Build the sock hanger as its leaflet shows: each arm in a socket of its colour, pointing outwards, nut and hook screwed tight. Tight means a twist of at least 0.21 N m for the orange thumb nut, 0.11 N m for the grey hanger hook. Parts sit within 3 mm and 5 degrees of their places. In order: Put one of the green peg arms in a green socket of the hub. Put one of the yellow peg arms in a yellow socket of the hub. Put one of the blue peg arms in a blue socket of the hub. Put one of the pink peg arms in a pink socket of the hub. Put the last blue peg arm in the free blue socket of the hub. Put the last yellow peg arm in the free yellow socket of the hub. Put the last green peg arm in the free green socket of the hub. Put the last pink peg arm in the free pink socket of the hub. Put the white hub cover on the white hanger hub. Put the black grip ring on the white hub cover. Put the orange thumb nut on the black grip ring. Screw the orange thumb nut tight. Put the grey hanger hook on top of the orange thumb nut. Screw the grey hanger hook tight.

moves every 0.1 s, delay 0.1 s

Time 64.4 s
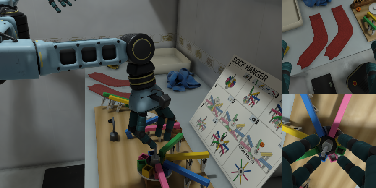C524 R506592391523597489419513442024t519480631i519520631m481520631r481480631e424536366 L418533564568573497485509402112t519566631i519434631m481434631r481566631e332542599

R472508581491455501500e522498505
R473512581490455502500e534499509
R473519579487457502500
R473524577483459500500
R475531568481464498500
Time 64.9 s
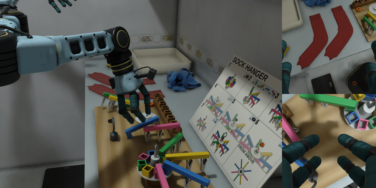C524 R496596427531595491473500404024t519480631i519520631m481520631r481480631e438535370 L418533564568573497485509402112t519566631i519434631m481434631r481566631e332542599

R479535557482471496500
R484533541486479496500
R489526526491487497500
R493516514495493498500
hold
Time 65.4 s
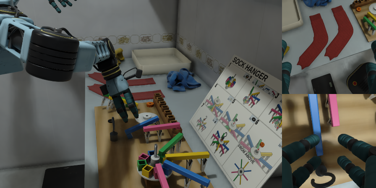C524 R490608445539590482506479402024t519480631i519520631m481520631r481480631e456539382 L418533565568573497485509402112t519566631i519434631m481434631r481566631e332542599

hold
hold
hold
R503506500i500498500m500498500r500501500
R506513500t500503499i500493498m500493498r500506498
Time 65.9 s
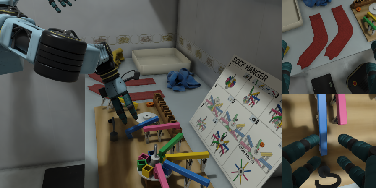C524 R489610447540590482507477403024t519480631i519520631m481520631r481480631e457540383 L418533564568573497485509402112t519566631i519434631m481434631r481566631e332542599

R509521501t500499501i500499500m500499500r500501500
R510525501t500501501i500501500
R509524501t500500501
R507519500
R504511500
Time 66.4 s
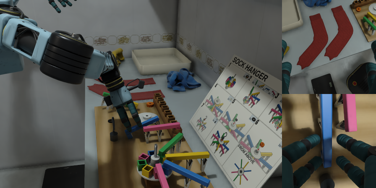C524 R493618447540590482507477403021t519481631i519518631m481519631r481482631e460542386 L418533565568573497485509402112t519566631i519434631m481434631r481566631e332542599

R501505500r500499500
hold
hold
hold
Rt500506500i500495500m500495500r500504500
hold
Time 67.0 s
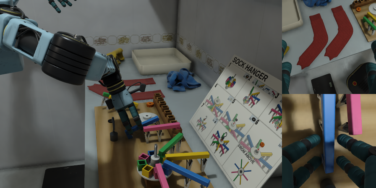C524 R494620447540590482507477403020t519482631i519518631m481518631r481481631e460542387 L418533564568573497485509402112t519566631i519434631m481434631r481566631e332542599

Rt500506500i500495500m500494500r500504500
Rt500506500i500495500m500494500r500504500
Rt500501500i500500499m500494500r500504500
Rt500502499i500498499m500498499r500501500
Rt500513494i500481492m500482492r500517493
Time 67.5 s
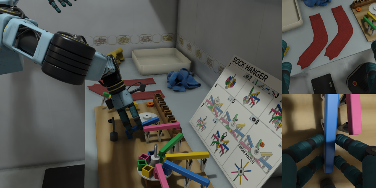C524 R494620447540590482507477403013t519487632i519516631m481513632r481485631e460542387 L418533564568573497485509402112t519566631i519434631m481434631r481566631e332542599

Rt500523487i500466481m500468480r500532481
Rt500529481i500459470m500460469r500541470
Rt500528482i500460471m500461470
Rt500527483r500539471
hold
R499497500
R499491500
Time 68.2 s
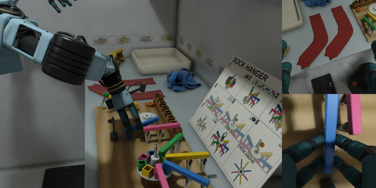C524 R494620447540590482507477403007t519489630i519513631m481511631r481487630e460542387 L418533564568573497485509402112t519566631i519434631m481434631r481566631e332542599

R499481500
R499470500
R500460498501497502500
R502453493501493504500
R504452484500483507500
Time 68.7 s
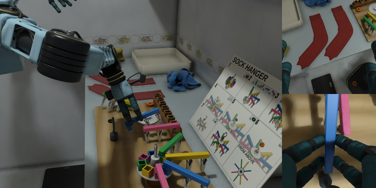C524 R494608447539591484510478403007t519489630i519513631m481511631r481487630e457539383 L418533565568573497485509402112t519566631i519434631m481434631r481566631e332542599

R507456473499470511500
R511464463496457512500e452490467
R514473456492447510500e452495470
R515482452488441508500e457498478
R516490450484439508500
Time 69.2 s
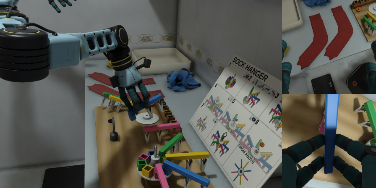C524 R498594433531595497564477426007t519490630i519513631m481511631r481487630e439535371 L418533564568573497485509402112t519566631i519434631m481434631r481566631e332542599

R515498449484438510500
R516505450486439514500
R515513455491445517500
R512521463496453518500
R508525473499465516500t500526485m500461470
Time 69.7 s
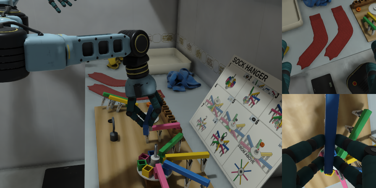C524 R504597414513599500599487498007t519490630i519513631m481511631r481487630e436534370 L418533564568573497485509402112t519566631i519434631m481434631r481566631e332542599

R504524484500478510500
R501518492500489505500
hold
R499504499
hold
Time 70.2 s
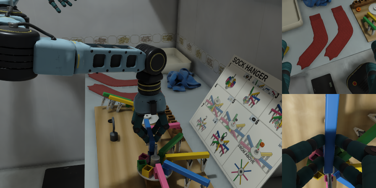C524 R505604410503600502598497518007t519490630i519513631m481511631r481487630e439534371 L418533564568573497485509402112t519566631i519434631m481434631r481566631e332542599

hold
hold
R499501500500498499500
R499503501500496499500
R498506501500496499500
R498509501500497499500e500503499
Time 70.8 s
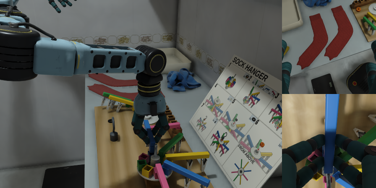C524 R506605410504600502598496521007t519490630i519513631m481511631r481487630e439534371 L418533564568573497485509402112t519566631i519434631m481434631r481566631e332542599

R498512501500498499500e501504500
R498514500
R498515500
R498513499
R499508500
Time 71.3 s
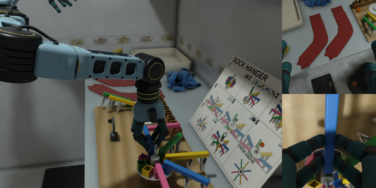C524 R505611410504600502597495522007t519490630i519513631m481511631r481487630e440535371 L418533564568573497485509402112t519566631i519434631m481434631r481566631e332542599

R499504500
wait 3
Rt500520490i500468480m500468479r500531481
Rt500507497i500488495m500488495r500512495
Rt500499500i500501500m500501500r500499500
Rt500497500i500503500m500503500r500497500
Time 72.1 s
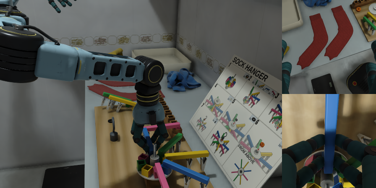C524 R505612411504600502597495522008t519489630i519514631m481512631r481487630e440535371 L418533565568573497485509402112t519566631i519434631m481434631r481566631e332542599

Rt500496500i500504500m500504500r500496500
hold
Rr500497500
Rr500497500
R499498500
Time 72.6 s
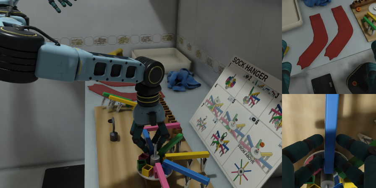C524 R505612410504600502597495522017t519484630i519518631m481516631r481483630e440535371 L418533564568573497485509402112t519566631i519434631m481434631r481566631e332542599

R498493503500502500500r500499500
R497487508500504499500t500499500m500502500r500501500
R495479522500512496500t500498501r500501501
R491475538501521493500t500498501m500502500r500500501
R487476557504532489500i500501500
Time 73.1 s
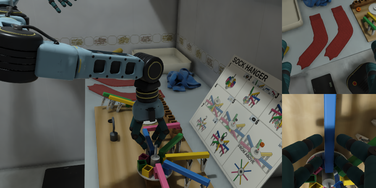C524 R505608414507600501599493515018t519483631i519518631m481517631r481482630e440535371 L418533564568573497485509402112t519566631i519434631m481434631r481566631e332542599

R484481571507539486500t500499500m500501500
R482487580511543485500
R481492583515545487500t500499500
R481495585518546494500
R482497585519546502500
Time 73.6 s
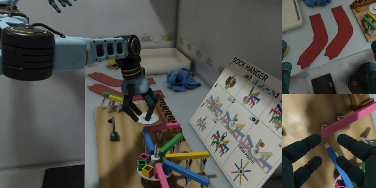C524 R499602443526597503589478460021t519482631i519519631m481518631r481481631e450536377 L418533564568573497485509402112t519566631i519434631m481434631r481566631e332542599

R483500583517545514500e555508551
R485502581513543524500
R487504575507541533500
R488506570502538538500
R489509563497534540500
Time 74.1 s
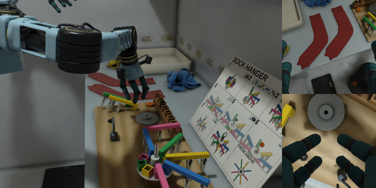C524 R493603476504599509551506414021t519481631i519519631m481519631r481481631e471540401 L418533565568573497485509402112t519566631i519434631m481434631r481566631e332542599

R490511556495528538500
R492512543494521530500
R494511530495515522500
R496508517
hold
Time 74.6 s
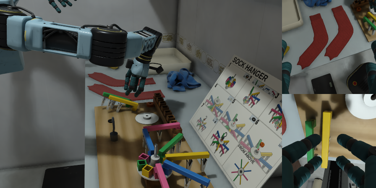C524 R490607495463593507514513402021t519481631i519519631m481519631r481481631e478545423 L418533565568573497485509402112t519566631i519434631m481434631r481566631e331542599

hold
hold
R500499499500500500500
hold
hold
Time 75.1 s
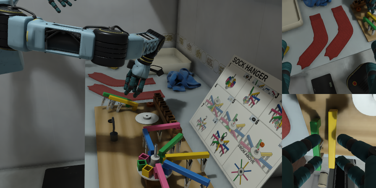C524 R489608496461592508512513402021t519481631i519519631m481519631r481481631e478546424 L418533565568573497485509402112t519566631i519434631m481434631r481566631e331542599

hold
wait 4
R497506498
R495512498500501500500
R493517498
R492519498
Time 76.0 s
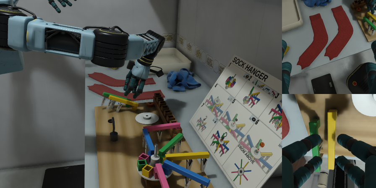C524 R489610496461592508511513402021t519481631i519519631m481519631r481481631e478546423 L418533565568573497485509402112t519566631i519434631m481434631r481566631e331542599

R491519498
R492518498
R493515498
R494511498
R496507499
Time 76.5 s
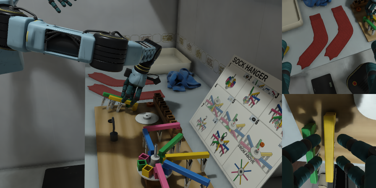C524 R486617496461592508511513401021t519481631i519519631m481519631r481481631e477549423 L418533565568573497485509402112t519566631i519434631m481434631r481566631e331542599

hold
R499501499
hold
hold
Rt500505500i500495500m500495500r500505500
hold
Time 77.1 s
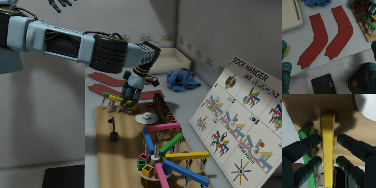C524 R485619495461592508511513401020t519482631i519518631m481518631r481482631e477550423 L418533565568573497485509402112t519566631i519434631m481434631r481566631e331542599

Rt500505500i500495500m500495500r500505500
Rt500505500i500495500m500495500r500505500
Rt500503500i500499500m500497500r500502500
Rt500511495i500484493m500483492r500516493
Rt500521488i500468481m500468480r500531481
Rt500527482i500459469m500459469r500540470
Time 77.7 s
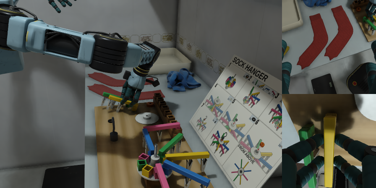C524 R485619495461592508511513401009t519489631i519514631m481513631r481487631e477550423 L418533565568573497485509402112t519566631i519434631m481434631r481566631e331542599

Rt500526484m500461470
Ri500460470m500461470r500538472
R499496499t499524485e501494500
R499491499e501493499
R500479496500499498500
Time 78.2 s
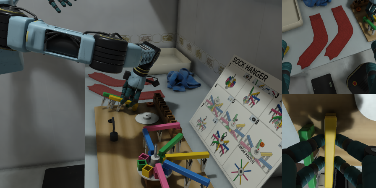C524 R485618495461592508511513401007t519490630i519513631m481512631r481489630e477548422 L418533565568573497485509402112t519566631i519434631m481434631r481566631e331542599

R500465491501499496500
R500452481502497490500
R501444468503495484500
R502443454503492477500
R503448441503490472500
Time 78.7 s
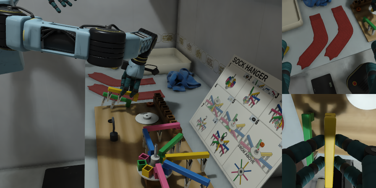C524 R486603489473596509516514402007t518490629i519513630m481512631r481489630e475540409 L418533565568573496485509402112t519566631i519434631m481434631r481566631e331542599

R503457432502488468500
R503465427499487467500
R504472423496486469500
R505477421493485474500
R506483419490485481500
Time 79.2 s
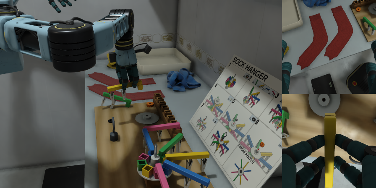C524 R489587461514599509536504407007t518490629i519513630m481512631r481489630e455535381 L418533564568573496485509402112t519566631i519434631m481434631r481566631e331542599

R507487418488485487500e435501458
R507491418487485494500e437502467
R507495417487484499500e442503475
R507499416488484505500e450502483
R508502416490484510500e461501489
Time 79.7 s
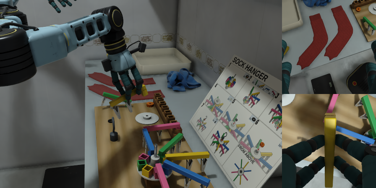C524 R492583429526596500555485418007t518490629i519513630m481512631r481489630e430536367 L418533564568573496485509402112t519566631i519434631m481434631r481566631e332542599

R508506416493484514500t501524486e472500493
R509511417495484517500e483499496
R508519419498484517500
R508527424500485515500
R506535434502487512500
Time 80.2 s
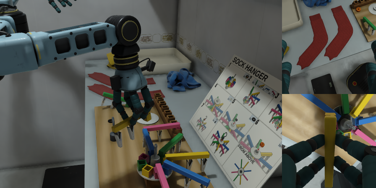C524 R495587396507600497574493433007t519490629i519513630m481512631r481489630e422535366 L418533564568573497485509402112t519566631i519434631m481434631r481566631e332542599

R504542448502490508500
R502540464501493505500e505502500
R500533479e505503500
R499522490e503505502
Re501502500
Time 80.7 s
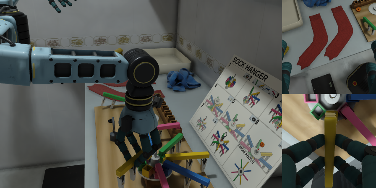C524 R497601380497600500582502442007t519490629i519513630m481512631r481489630e424536366 L418533564568573497485509402112t519566631i519434631m481434631r481566631e332542599

hold
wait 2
Rt499523487i500460469m500460469
hold
hold
R499499501
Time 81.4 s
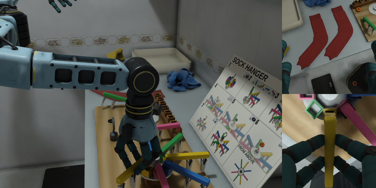C524 R497604379497600499582502443007t518490629i519513630m481512631r481489630e424536366 L418533564568573497485509402112t519566631i519434631m481434631r481566631e332542599

hold
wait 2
R500502500500499501500
R500505499
R500508499500499501500
R499510499
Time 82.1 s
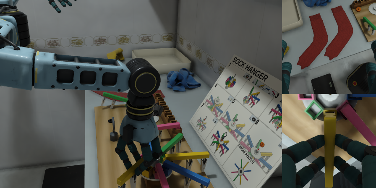C524 R497605379496600499582503443007t518490629i519513630m481512631r481489630e425536366 L418533564568573497485509402112t519566631i519434631m481434631r481566631e332542599

R498513500
R498514500
R499514501
R499512501
R499508500
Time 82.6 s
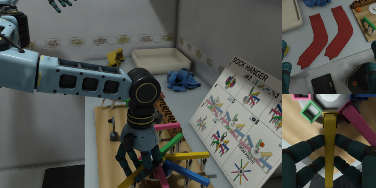C524 R497611379496600499582503443007t518490629i519513630m481512631r481489630e426536367 L418533564568573497485509402112t519566631i519434631m481434631r481566631e332542599

hold
hold
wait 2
Rt500513494i500475486m500475486r500523487
Rt500501499i500498499m500497499r500502499
Rt500498500i500502500m500502500r500498500
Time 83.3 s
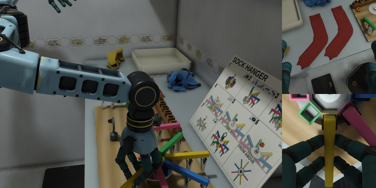C524 R497612379496600500582503444007t518489630i519512630m481512631r481488630e426536367 L418533564568573497485509402112t519566631i519434631m481434631r481566631e332542599

Rt500497500i500504500m500504500r500497500
Rt500495501i500506500m500507500r500495500
Rt500493501i500506500m500507500r500494500
Ri500504501m500505500
Rm500502500
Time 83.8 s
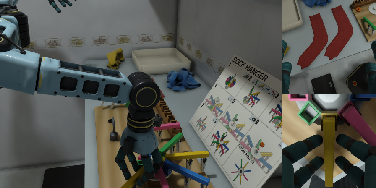C524 R497612379496600499582503444021t518482631i519519630m481520631r481482630e427536367 L418533564568573497485509402112t519566631i519434631m481434631r481566631e332542599

R499496500
R499491501
R498482504
R497471510499501499500
R496465523498504497500e491500498
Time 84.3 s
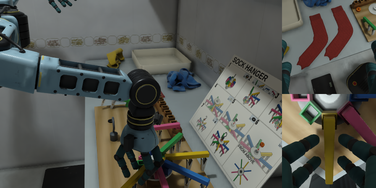C524 R497609379496600499582503443025t518480631i519521631m481521631r481480631e425535366 L418533564568573497485509402112t519566631i519434631m481434631r481566631e332542599

R493466541497507493500e491501498
R491472559497511489500e493501499
R489480573498513486500e498500499
R488487581500515484500e507500501
R487492585503515483500e513501502
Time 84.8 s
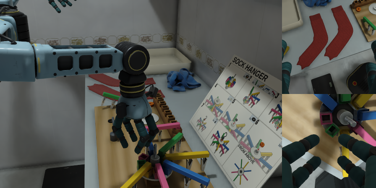C524 R495598399509599495574490434025t518480631i519521631m481521631r481480631e424535366 L418533564568573497485509402112t519566631i519434631m481434631r481566631e332542599

R486495587507515484500e524502506
R486498587510514487500e535503510
R486499587512514491500e546503516
R487501587513514496500
R487502587513514501500
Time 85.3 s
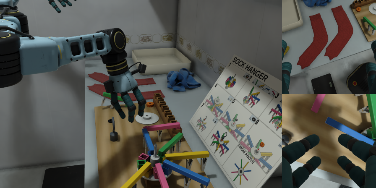C524 R491596430526597498558483420025t518479631i519521631m481521631r481480631e433536369 L418533564568573497485509402112t519566631i519434631m481434631r481566631e332542599

R488503587512514506500
R489504587509515513500e573500557
R489506587505515520500e572498571
R490508587501515526500e566497584
R491511587496515531500
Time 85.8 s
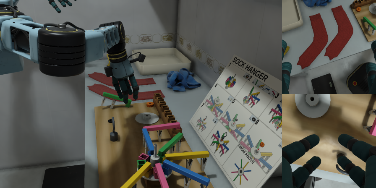C524 R487598468513599506539501408025t518479631i519521631m481521631r481480631e467536394 L418533564568573497485510402112t519566631i519434631m481434631r481566631e332542599

R491514585492515533500
R491519580490513532500
R491521568490511528500
R492520549492508520500
R494516531495505513500
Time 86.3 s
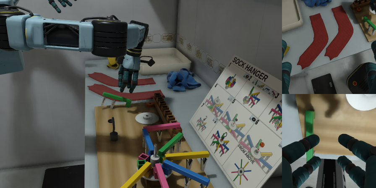C524 R484605499471595495521501402025t518479631i519521631m481521631r481480631e479541431 L418533565568573497485509402112t519566631i519434631m481434631r481566631e332542599

hold
R498505506
hold
hold
R499500500
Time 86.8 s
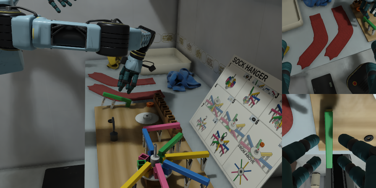C524 R483608505463593493517500402025t518479631i519521631m481521631r481480631e479543437 L418533565568573497485509402112t519566631i519434631m481434631r481566631e332542599

hold
R497505499
R495512498
R492520497
R489525497
R489524497
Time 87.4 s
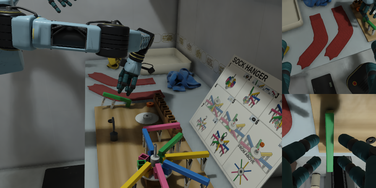C524 R481612505463593493517500402025t518479631i519521631m481521631r481480631e478545437 L418533565568573497485509402112t519566631i519434631m481434631r481566631e332542599

R491519497
R494512498
hold
hold
hold
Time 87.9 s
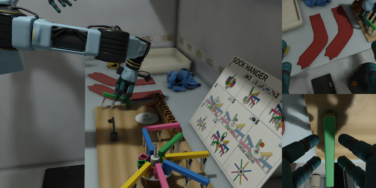C524 R478619504463593493517500402025t518479631i519521631m481521631r481480631e478548436 L418533565568573497485509402112t519566631i519434631m481434631r481566631e332542599

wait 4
R500500498
hold
hold
hold
Rt500504501i500495500m500495500r500503501
Ri500494500r500504501
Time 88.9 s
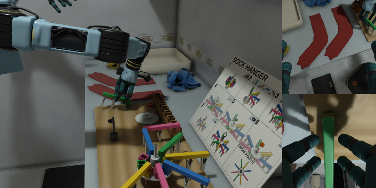C524 R478619504463593494517500402024t518480631i519520631m481521631r481480631e478548436 L418533565568573497485509402112t519566631i519434631m481434631r481566631e332542599

Rt500505500m500495500
Rt500506500i500494500m500495500r500505500
Rt500506500i500494500m500495500r500506500
Rt500506500i500494500m500495500r500506500
Rt500500499i500499500m500499500r500503500
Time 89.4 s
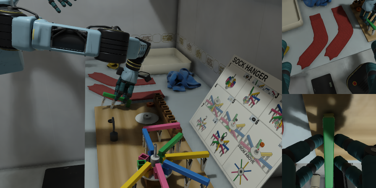C524 R478619504463593494517500402011t518487632i519514632m481514631r481486632e478548436 L418533565568573497485509402112t519566631i519434631m481434631r481566631e332542599

Rt500511495i500483492m500484493r500515493
R499499499t500522488i500468480m500469481r500530481
R499492497501500499500t500530481i500458467m500459469r500540469
R500481493501500497500t500529482i500459468r500539470
R500465484503500493500r500538471
